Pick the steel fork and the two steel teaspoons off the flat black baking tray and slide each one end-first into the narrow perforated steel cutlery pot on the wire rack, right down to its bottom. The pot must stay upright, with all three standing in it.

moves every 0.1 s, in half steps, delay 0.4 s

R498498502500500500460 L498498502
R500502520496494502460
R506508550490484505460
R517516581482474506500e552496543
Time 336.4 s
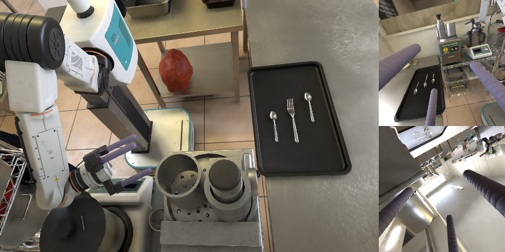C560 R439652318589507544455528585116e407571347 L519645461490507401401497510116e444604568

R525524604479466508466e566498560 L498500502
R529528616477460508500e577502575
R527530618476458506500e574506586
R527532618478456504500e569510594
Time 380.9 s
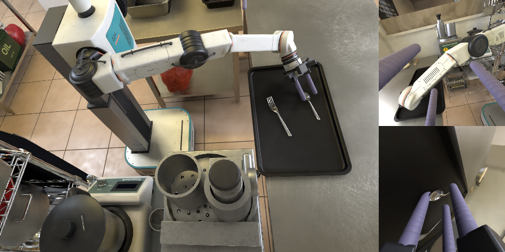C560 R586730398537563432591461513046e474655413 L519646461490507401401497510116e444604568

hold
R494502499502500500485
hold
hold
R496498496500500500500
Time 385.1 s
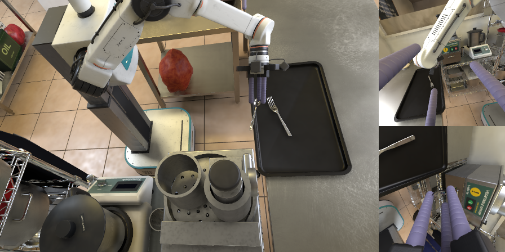C560 R527693373489563423564446446033e456595407 L519646461490507401401497510116e444604568

R421490465497538488500e485482491
R424488463497538490500
R428488462497538490500
R432490464497538488500
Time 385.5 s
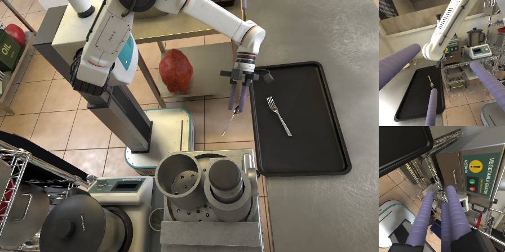C560 R508691365474563427542439433033e450588408 L519646461490507401401497510116e444604568

R435492468499538488500
R435492470499536488500
R435492472501536486500e478478476
R435492474503534484500e473474470
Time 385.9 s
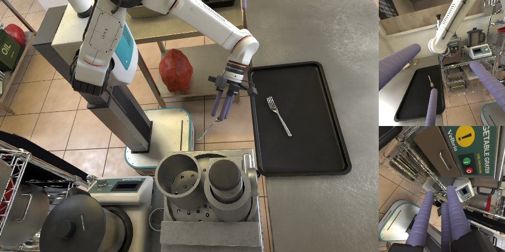C560 R492689358459564435517435426033e445582406 L519646461490507401401497510116e444604568

R436492476504532482500e465470471
R438490476504532480500
R438490476506532477500
R439488471508528477500
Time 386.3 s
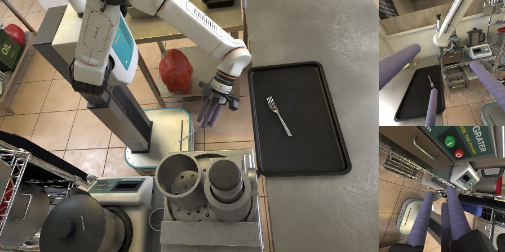C560 R478687352450569447489435425033e440577403 L519646461490507401401497510116e444605568

R443486467508526475500
R445484465508526473500
R448484462507524471500
R450486462505524471500e436480498
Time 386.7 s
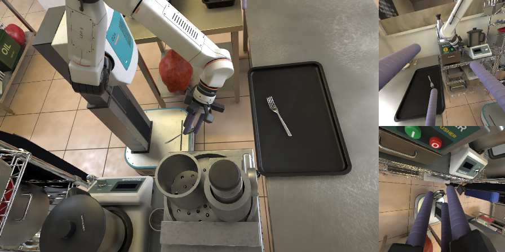C560 R465685347452579462461442429033e429569397 L519646461490507401401497510116e444604568

R454486462506524473500e469494555
R460484459503522472500e495504581
R466482457501520470500e500506570
R468484455501520470500e500506548
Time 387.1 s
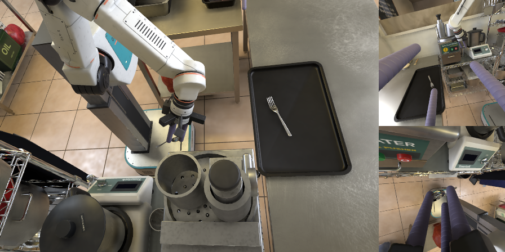C560 R453683339464590476437457436033e412562389 L519646461490507401401497510116e444604568

R467486451499520468500e499506530
R469488449497520468500e499502516
R475488446497518468500e501500506
R479488446495518468500e500500498
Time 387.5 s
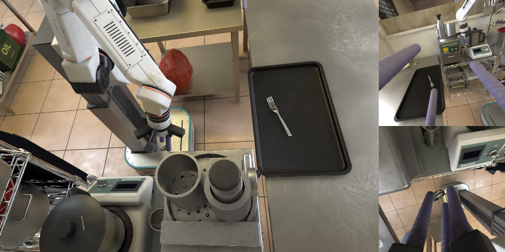C560 R445679330481597483419475447033e406561402 L519646461490507401401497510116e444605568

R481490445493518466500e499500492
R481490443491516467500e499498486
R483490441489516469500e498496480
R485492441489518469500e500496476
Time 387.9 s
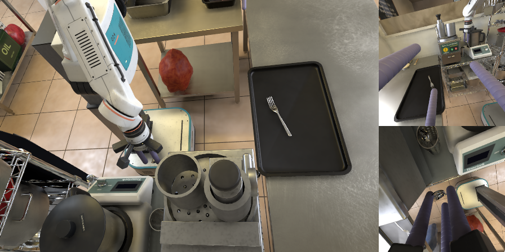C560 R439677319503599483408496460033e405561406 L519646461490507401401497510116e444605568

R485494447490516473500e500496476
R488494455490514481500e500498480
R491494467491512487500e503498486
R494496480493508493500e503500492
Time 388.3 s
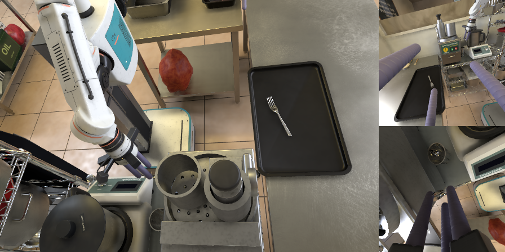C560 R436675306525594475406518472033e403561402 L519646461490507401401497510116e444605568

R495496490498504496500e504500496
hold
hold
R498500500
